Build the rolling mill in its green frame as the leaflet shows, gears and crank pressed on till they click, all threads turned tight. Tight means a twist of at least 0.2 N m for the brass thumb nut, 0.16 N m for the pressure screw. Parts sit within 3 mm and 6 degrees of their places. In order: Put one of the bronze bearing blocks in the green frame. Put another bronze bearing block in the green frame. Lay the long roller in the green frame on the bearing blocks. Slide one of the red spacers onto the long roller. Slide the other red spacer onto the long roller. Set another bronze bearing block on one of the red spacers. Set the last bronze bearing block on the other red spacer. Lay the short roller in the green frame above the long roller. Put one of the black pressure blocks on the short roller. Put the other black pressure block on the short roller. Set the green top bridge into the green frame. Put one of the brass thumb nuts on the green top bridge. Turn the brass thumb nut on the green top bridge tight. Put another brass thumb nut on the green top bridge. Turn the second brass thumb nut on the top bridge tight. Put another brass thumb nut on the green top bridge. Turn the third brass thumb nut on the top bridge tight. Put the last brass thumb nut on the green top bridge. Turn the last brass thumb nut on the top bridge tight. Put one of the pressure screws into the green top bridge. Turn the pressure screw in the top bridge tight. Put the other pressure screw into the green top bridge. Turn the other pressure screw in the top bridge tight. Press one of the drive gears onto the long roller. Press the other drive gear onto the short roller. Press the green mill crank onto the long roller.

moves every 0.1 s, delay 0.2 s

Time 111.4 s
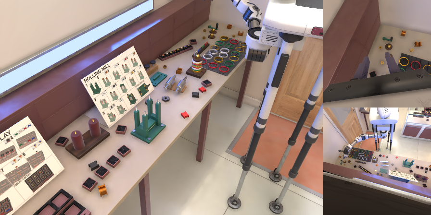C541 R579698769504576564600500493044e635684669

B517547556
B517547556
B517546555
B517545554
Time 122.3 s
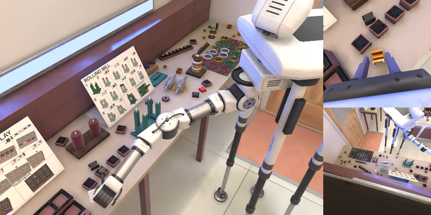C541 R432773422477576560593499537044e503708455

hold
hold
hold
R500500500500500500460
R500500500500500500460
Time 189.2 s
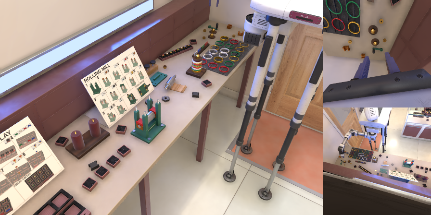C541 R597712777506595531402500519042e667670706

R538542536504508498500
R538543535504508498500
R538543535504508499500
R538543535504509499500
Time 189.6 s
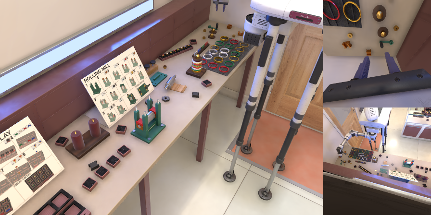C541 R617729794513593535405501533042e671679707

R538543535504509498500
R537543534504508498500
R536540533504507499500
R532535530504507499500
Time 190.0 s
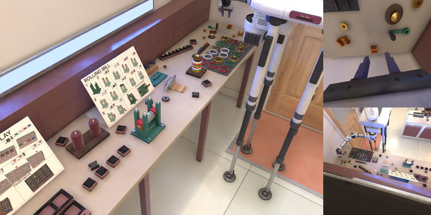C541 R631745806518591537410501543042e669689710

R524528523503505499500
R516519515502503499500
R507509508
R502503503501501500500
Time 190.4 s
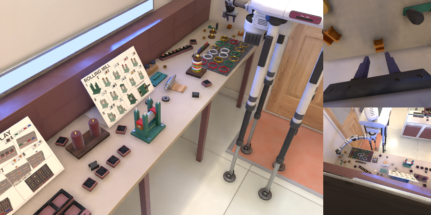C541 R647762820524589539415500553042e663699713

hold
hold
hold
R496509505
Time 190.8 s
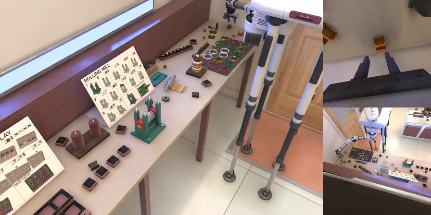C541 R649764822525588539416500554042e661700713

R492517510
R492523508
R496522504
R500521501
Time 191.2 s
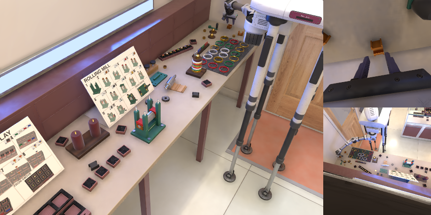C541 R647769825525588539416500554042e656703714

R500518500
R499512500
hold
hold
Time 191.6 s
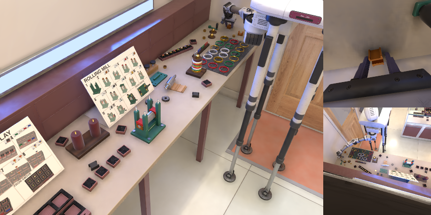C541 R646777825525588539416500554042e651708715

hold
R500500500500501500460
R500500500500501500460
R500500500500500500460
hold
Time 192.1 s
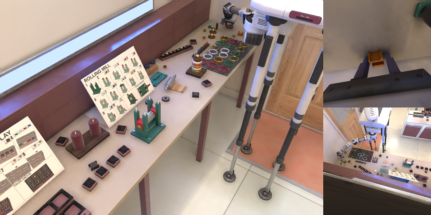C541 R646777825526588539416500555042e651709715

R500500500500500500469
hold
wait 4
R500486500
R499472499
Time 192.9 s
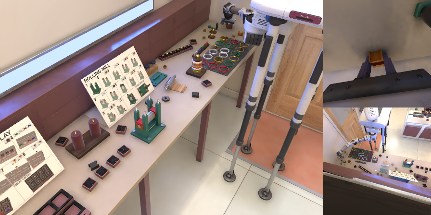C541 R646777825525588539416500555031e650709715

R495462495500499500500
R487462486500497500500
R475466472500495500500e537475491
R465471460500493500500e539478487
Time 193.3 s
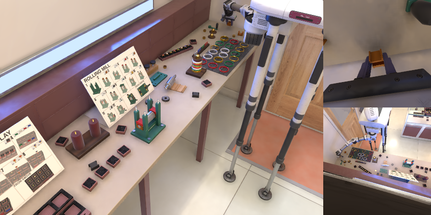C541 R645768824525588539416500554031e654703715

R459474453500491500500e533477487
R458474452500491500500e524476489
R458474452499491500500e517480491
R457474452499492501500e511481493
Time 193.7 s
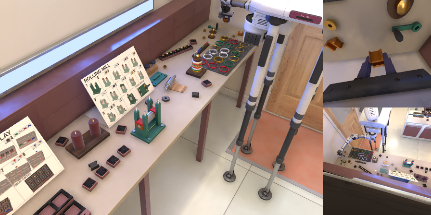C541 R635757812523588542412500548031e669693710

R457475452500492501500
R457475452500491500500
R457474451499491500500
R457474451499491500500
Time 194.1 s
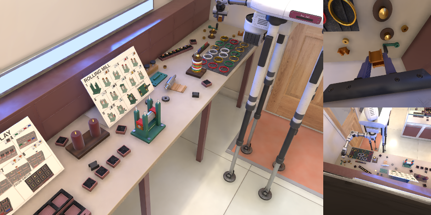C541 R615746790516588545406500535031e675685706

R457475451500491500500
R457475452500491500500e487485502
R457477450499491500500e486487503
R458480448499491500500e483488504
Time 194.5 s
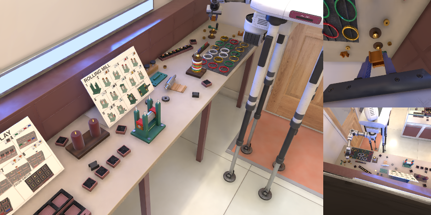C541 R598735771511588546403500523031e673676705

R460483446500491500500
R461487444500491501500
R463492441500491501500
R464495440500492500500
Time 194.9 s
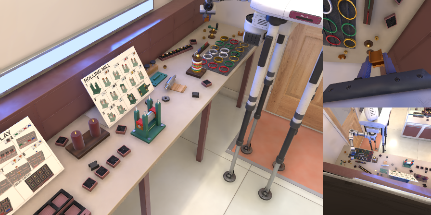C541 R581727750505588547401501510031e667671707

R465497439499491500500
R466499440499491500500
R468500439500491500500e460496506
R467500439500491500500
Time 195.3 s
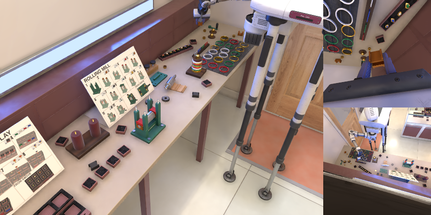C541 R567725729500588548400500500031e656666709

R467500439499491500500
R467500439499492500500
R468500439500492500500
R468500439500491500500
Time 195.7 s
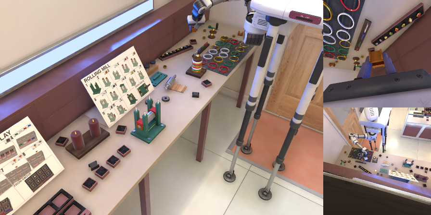C541 R552725701494588547401501485031e638664711

R468500439500491500500
R468499439499491501500e441498483
R468499439499491501500e440501478
R468500439500491500500
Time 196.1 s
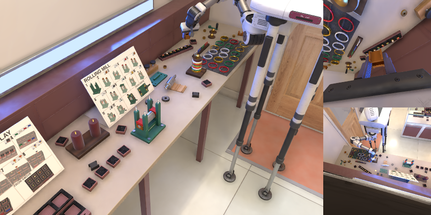C541 R538725676488588546404501474031e613661708

R468500439500491500500
R469500438500491500500
R472500438500491500500
R473500437500491500500
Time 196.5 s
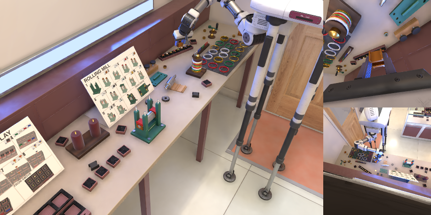C541 R525725651483588544408501462031e589660697

R475499436499491501500
R477499435499491501500
R480500434500491500500
R481500434500491500500e467509449
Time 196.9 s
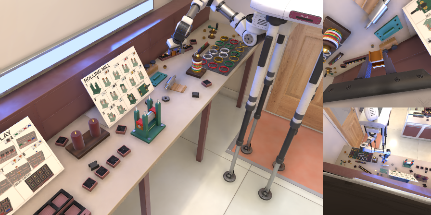C541 R513725625477588541413501451031e569661680

R482500434500491500500
R482500434500491501500
R482500434500491501500
R481500434499491500500
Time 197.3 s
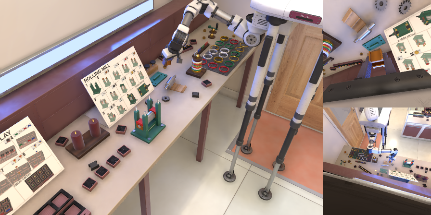C541 R505725598473588538420501440031e555664659

R481500434499491500500
R481500434500491501500
R482500434500491501500
R481500435500491501500
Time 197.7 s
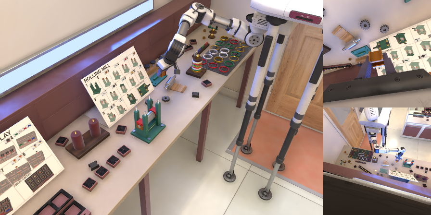C541 R497726570469589534428501431031e547668635

R482500439500492500500
R484500444500493500500
R487499457500494501500
R491500471500495501500
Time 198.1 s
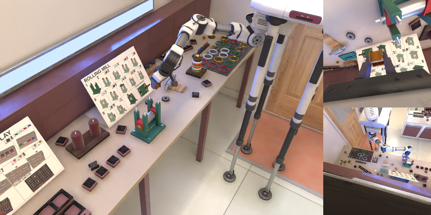C541 R490726547465588531436501424031e548673608

R494499486
hold
hold
hold
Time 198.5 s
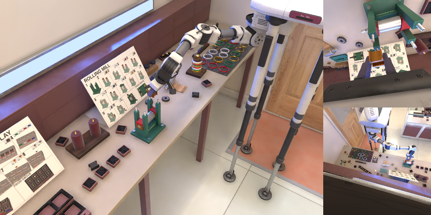C541 R486726530463588528442501419031e552677592

hold
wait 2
R502508499499500501500
R505516497
R506521497499500500500
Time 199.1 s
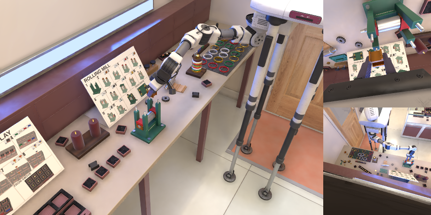C541 R485726530462588528442501419031e552677593

R505518497499500500500
R503513498
R502508499
R501505500
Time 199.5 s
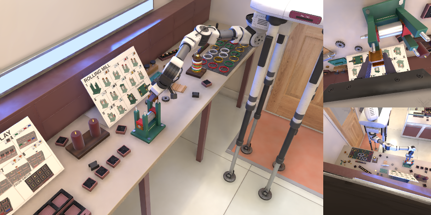C541 R487733529462588527442499419031e550680594

R500505500
hold
hold
hold
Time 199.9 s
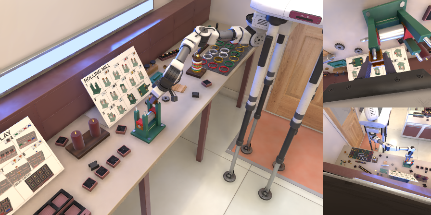C541 R487736529462588526442499419031e550681594

R500510499
R500520499
R500526499
R500524499
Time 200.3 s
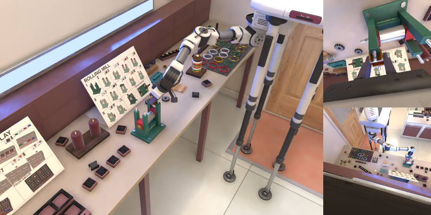C541 R487739529462589527442499419031e550682594

R500519499
R500512499
R500505499
hold
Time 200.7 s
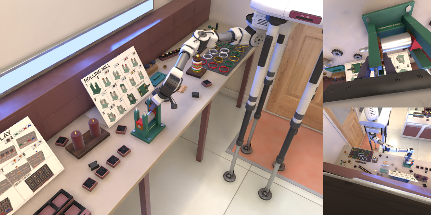C541 R487747529462588527442499419031e549686594

hold
R500500499500500500511
hold
hold
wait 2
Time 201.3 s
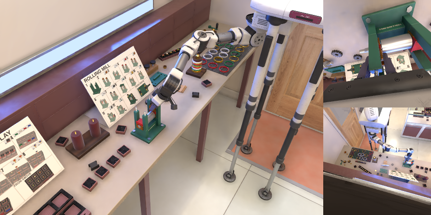C541 R487749529462588527442499419031e549687594

hold
hold
hold
R500486500
R500470501
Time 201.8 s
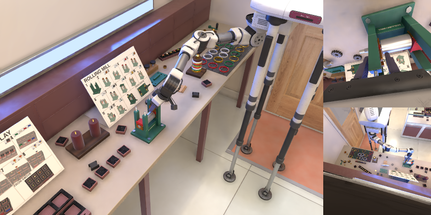C541 R487749528462588527442499419042e549687594

R500452502
R502446506499501500500
R509453525499506499500
R517470546498512498500
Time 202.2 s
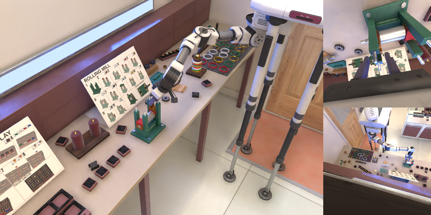C541 R487735529462588526442499419042e550682594

R522484561498516498500
R524492565498518498500e492488564
R526495566498518498500
R526496566497518498500
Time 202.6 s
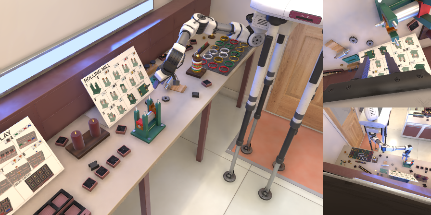C541 R495723548468590530429498430042e548671611

R526495567497518498500
R526495567498518498500
R526496566498518497500
R526496566498518497500
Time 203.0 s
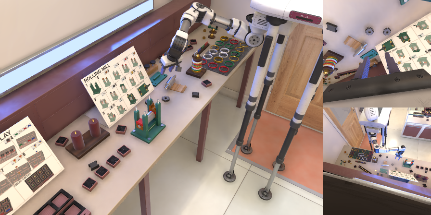C541 R504721571476591532416496447042e548667638

R526496566497518498500
R527496566497518498500
R529496565497518498500
R530497563498518498500
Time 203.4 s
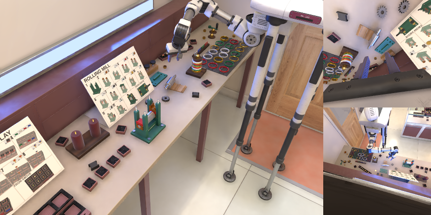C541 R517719601487593534404497472042e557663663

R533498562498518499500
R535499561497518499500
R537499560497518500500e553505549
R538500559497518500500
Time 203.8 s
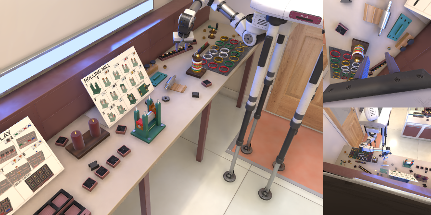C541 R530718627497595532400498496042e573661685

R539501558497518501500
R539501558497518501500
R540501558497518501500
R540501557497518500500
